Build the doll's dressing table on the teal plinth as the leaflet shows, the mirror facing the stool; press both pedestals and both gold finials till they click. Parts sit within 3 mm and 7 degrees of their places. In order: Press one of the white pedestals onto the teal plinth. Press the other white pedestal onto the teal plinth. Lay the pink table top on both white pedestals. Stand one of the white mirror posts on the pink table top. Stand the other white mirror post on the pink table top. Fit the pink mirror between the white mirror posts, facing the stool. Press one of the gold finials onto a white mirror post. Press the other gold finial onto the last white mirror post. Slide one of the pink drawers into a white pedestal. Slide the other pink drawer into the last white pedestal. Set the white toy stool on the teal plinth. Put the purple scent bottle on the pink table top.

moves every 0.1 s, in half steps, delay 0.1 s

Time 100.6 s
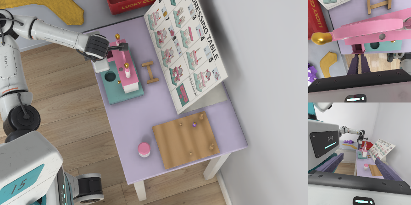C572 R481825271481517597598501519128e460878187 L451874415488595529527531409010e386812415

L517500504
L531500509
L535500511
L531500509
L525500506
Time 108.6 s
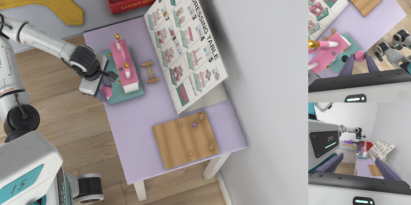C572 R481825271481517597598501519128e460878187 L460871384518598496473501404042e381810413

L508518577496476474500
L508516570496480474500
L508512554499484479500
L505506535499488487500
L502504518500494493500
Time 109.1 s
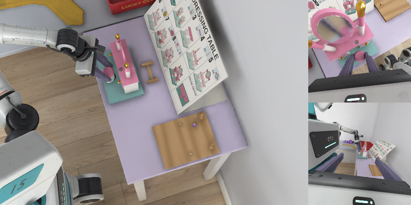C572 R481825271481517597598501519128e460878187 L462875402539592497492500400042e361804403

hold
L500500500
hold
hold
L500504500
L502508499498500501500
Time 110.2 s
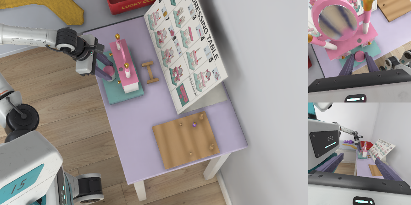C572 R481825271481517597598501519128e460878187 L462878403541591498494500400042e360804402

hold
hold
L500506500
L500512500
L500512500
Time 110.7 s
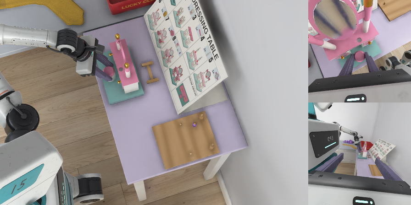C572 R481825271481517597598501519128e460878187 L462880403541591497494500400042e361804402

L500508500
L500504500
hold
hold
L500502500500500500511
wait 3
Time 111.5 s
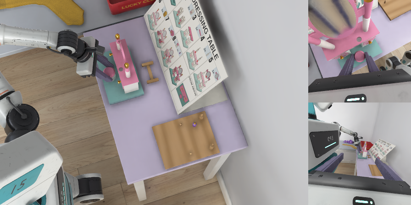C572 R481825271481517597598501519128e460878187 L462881403541591498494500400042e361804402

L500500500
hold
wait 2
L486482500
L471464502e464498473
L468460501e463502471
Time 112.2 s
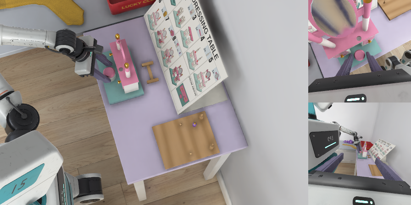C572 R481825271481517597598501519128e460878187 L460878403541591498494500400053e360803401

L475468501
L487482501
L496496500
hold
hold
B499500500
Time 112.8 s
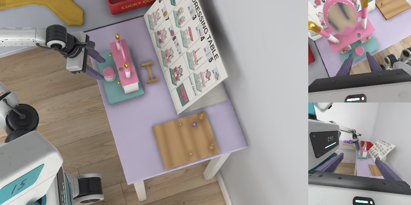C572 R481825271481517597598501519128e460878187 L455873404541591498494500400053e354803396

B490500500
B475500500
B461500500
B455500499
B459500499
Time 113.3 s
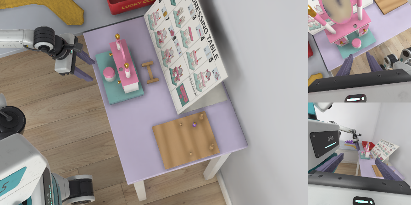C572 R469825269481517597598501519128e451878186 L443873402541591498494500400053e344803395

B471500500
B487500500
hold
hold
hold
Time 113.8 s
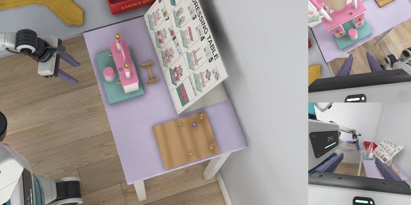C572 R459825267482517597598501519128e437878183 L433873400541591497494500400053e331803393

hold
hold
L519502486500496500473
L542502469501494497500
L563504454501490497500
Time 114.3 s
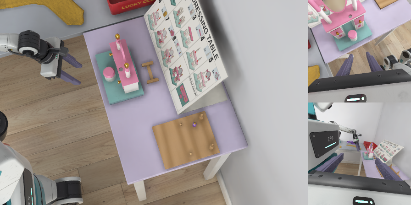C572 R459825267481517597598501519128e438878183 L436873398541591498496500400053e333803394

L576504444501486497500
L581504438501486497500
L581504438501486497500
L582504439501486497500
L584504443500486496500
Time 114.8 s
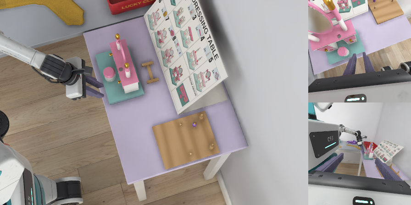C572 R459825267481517597598501519128e438878183 L457874382542591504508501400026e357809409

L587504446500486496500
L589504449501486497500
L593504452502486496500e638560487
L595504455501486494500e626542476
L596504461501486494500e615532466
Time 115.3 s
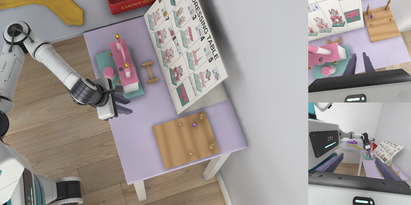C572 R459825267481517597598501519128e437878183 L482875368544589510521501402026e395827413

L598504468501486497500e607532457
L598504472501486497500e597524451
L599504474501486494500
L601504477501486494500
L601504480500488496500
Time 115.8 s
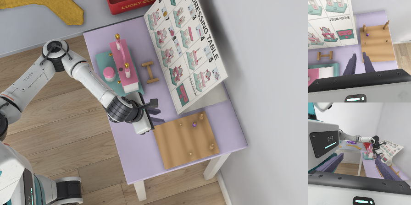C572 R459825267481517597598501519128e438878183 L509877360544588517535501406026e424835401

L597504482500488496500
L588504483501488494500
L570502487502492496500
L547502492501496497500
L524500497501498497500
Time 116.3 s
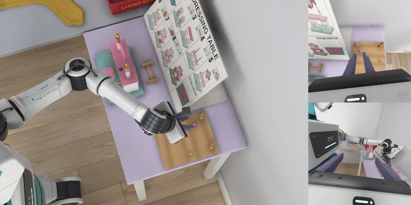C572 R459825267481517597598501519128e438878183 L531878355544587522545501411026e442835384

hold
L501500502
hold
hold
hold
L508522505
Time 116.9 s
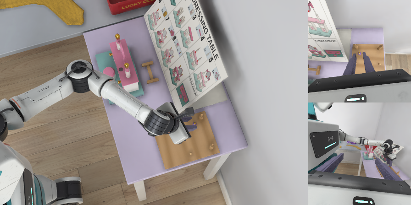C572 R459825267481517597598501519128e438878183 L533878355544587523545500411026e444835382

L515544509
L516548511
L514538508
L508522505
hold
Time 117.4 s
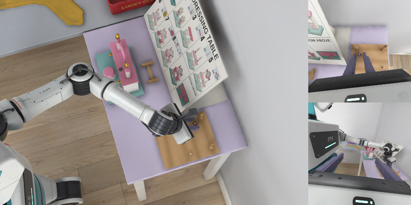C572 R459825267481517597598501519128e438878183 L537887357544587523545500411026e444838381

hold
hold
L501500502500500500474
hold
hold
hold
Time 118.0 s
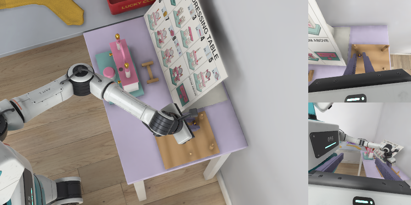C572 R459825267481517597598501519128e438878183 L537888357544587523545500411014e443839381

hold
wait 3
L500488500
L496474500
L471458506
L445446513
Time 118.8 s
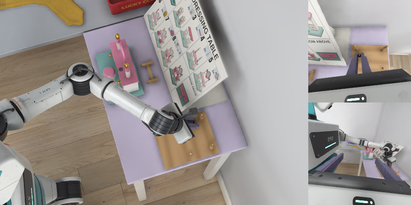C572 R459825267481517597598501519128e438878183 L537885357545587523545500411013e443838381

L430438516
L423434517
L418438520
L415442527
L413448531
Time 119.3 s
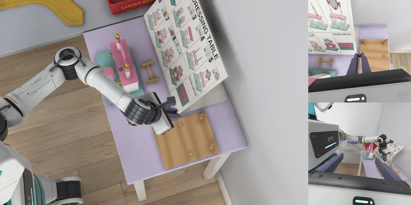C572 R459825267481517597598501519128e438879183 L518869362545586523545500411013e433833394

L412454536
L409464543
L409474547
L411486553
L411494558
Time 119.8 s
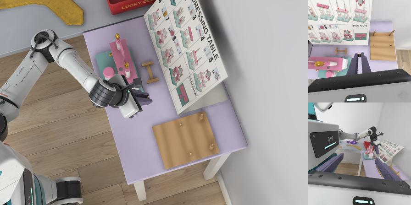C572 R459825267481517597598501519128e438879183 L494857372545586523545500411013e415828407

L414500566
L422502572
L444508577
L469514578
L492514564
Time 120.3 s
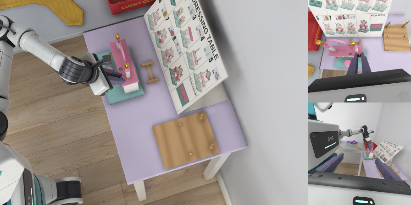C572 R459825267481517597598501519128e438879183 L473857391545586523545500411013e382820414

L510512543
L511508521
L504502507
hold
hold
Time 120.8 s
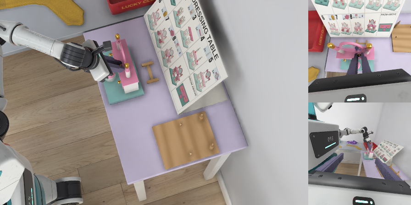C572 R459825267481517597598501519128e438879183 L473860401544587523545500411013e375818414

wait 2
L502506499
L502510499
L500512500
L500510500
L500508500
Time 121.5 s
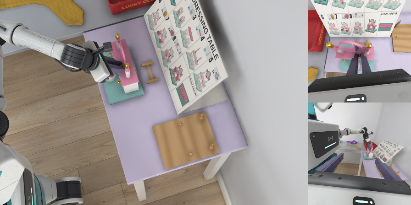C572 R459825267481517597598501519128e438878183 L473861401544587523545500411013e375818414

L500508500
hold
hold
hold
L500500500500500500510
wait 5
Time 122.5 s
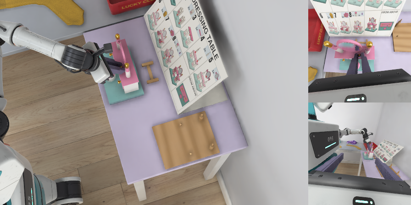C572 R459825267481517597598501519128e438878183 L473863401544587523545500411013e375818414

hold
hold
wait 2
L484484493
L467466488
L444456493
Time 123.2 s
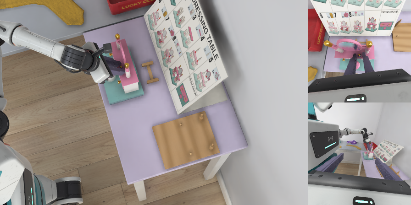C572 R459825267481517597598501519128e438879183 L472862400544587523545500411023e374817414

L426456502e421472483
L417456507e409476474
L419462510497500499500
L437472509
L458480508
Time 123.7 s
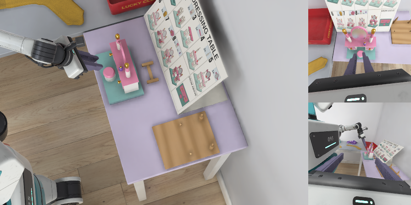C572 R459825267481517597598501519128e438878183 L453850400545586523545500411023e353810408

L479492504
hold
L500500500
hold
hold
